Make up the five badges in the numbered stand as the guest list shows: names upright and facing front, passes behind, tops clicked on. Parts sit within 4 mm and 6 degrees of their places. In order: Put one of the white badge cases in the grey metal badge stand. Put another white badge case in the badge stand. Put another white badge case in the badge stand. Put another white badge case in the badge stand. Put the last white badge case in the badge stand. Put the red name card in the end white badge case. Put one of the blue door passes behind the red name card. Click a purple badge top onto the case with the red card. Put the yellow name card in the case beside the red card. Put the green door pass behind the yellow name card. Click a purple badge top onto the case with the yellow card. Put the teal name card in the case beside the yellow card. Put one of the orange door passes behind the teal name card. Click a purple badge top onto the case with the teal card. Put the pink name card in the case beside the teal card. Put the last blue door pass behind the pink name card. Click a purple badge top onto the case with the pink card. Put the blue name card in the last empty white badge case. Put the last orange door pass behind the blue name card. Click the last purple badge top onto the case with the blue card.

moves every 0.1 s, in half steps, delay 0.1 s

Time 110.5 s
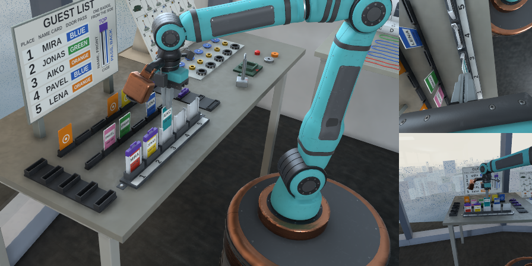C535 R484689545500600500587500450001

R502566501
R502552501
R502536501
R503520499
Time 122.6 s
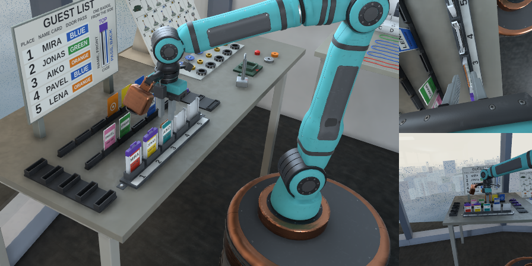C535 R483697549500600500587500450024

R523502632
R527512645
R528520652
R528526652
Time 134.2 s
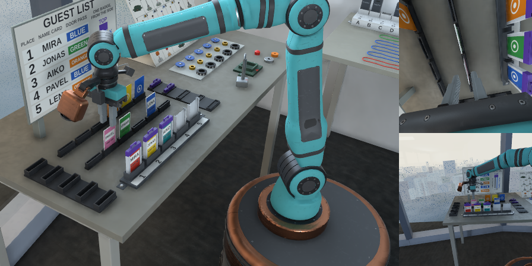C535 R441700537500600500587500450024

R504526502
R502518501
R502510501
hold
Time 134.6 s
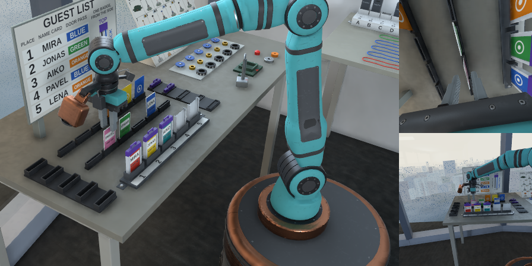C535 R441703537500600500587500450024

R502500501500500500476
hold
hold
hold
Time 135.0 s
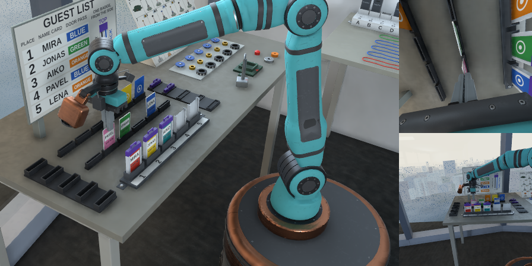C535 R441704537500600500587500450001

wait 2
R504474502
R504450502
R506416502
R509394504
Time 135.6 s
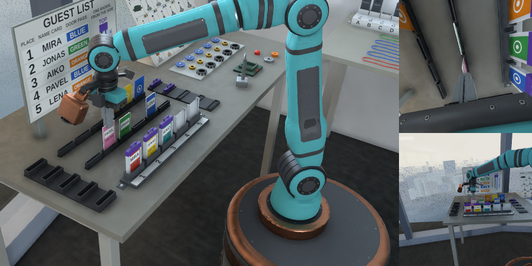C535 R441698537500600500587500450001

R522386510
R542388518
R575410533
R606434548
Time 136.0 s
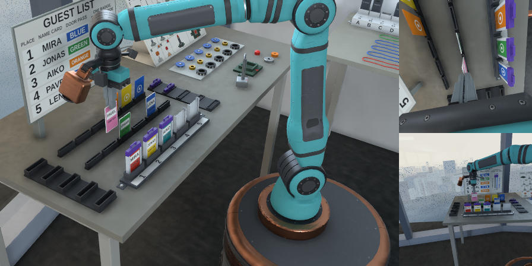C535 R446682540500600500587500450001

R629456558
R642470564
R646476566
R644480565
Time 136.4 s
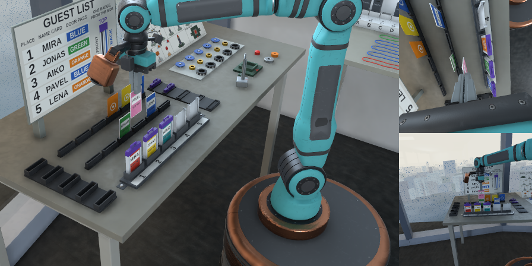C535 R466676549500600500587500450001

R639482562500500500500
R629488560
R609506550
R587526540
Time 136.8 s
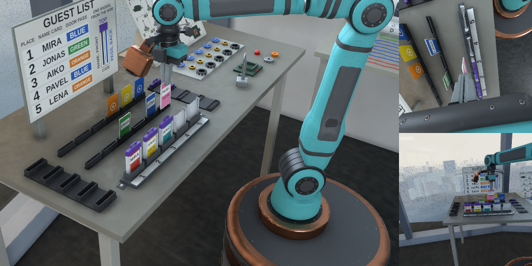C535 R486674559499600500587500450001

R559540525
R537542516
R519532506
hold
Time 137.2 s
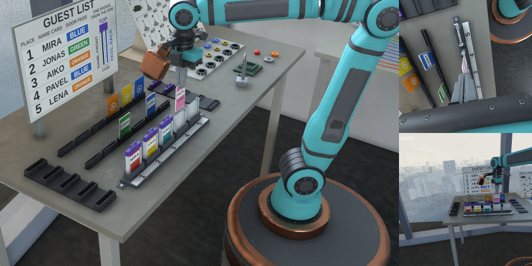C535 R493680562500600500587500450001

hold
hold
R502498501
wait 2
R502502501
R502506501
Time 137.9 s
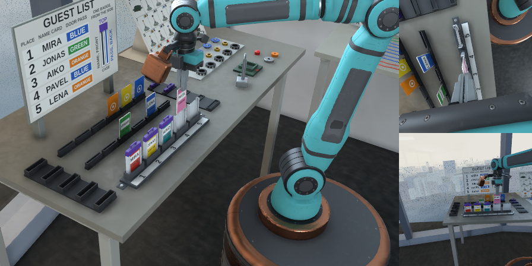C535 R494681562500600500587500450001

R502512501
R502518501
R502530501
R503542499
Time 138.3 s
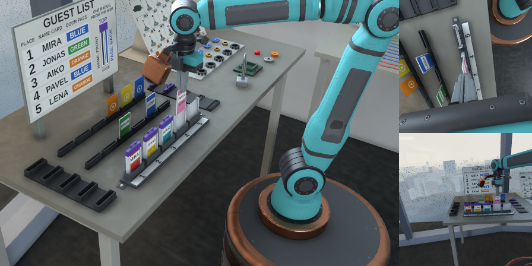C535 R494684562500600500587500450001

R502556501
R502566501
R502570501
R503566499
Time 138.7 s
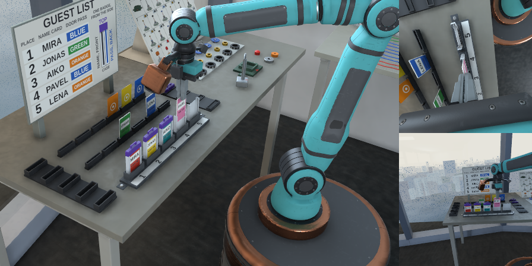C535 R494692563500600500587500450001

R503552499
R503538499
hold
hold
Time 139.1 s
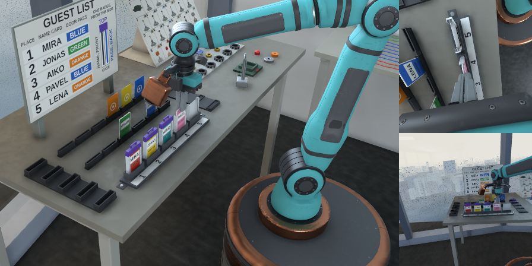C535 R494701563500600500587500450001

hold
hold
hold
R502498501500500500523
hold
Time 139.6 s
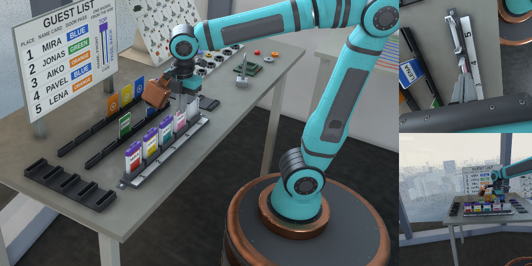C535 R494702562500600500587500450001

hold
hold
hold
hold
R501484498
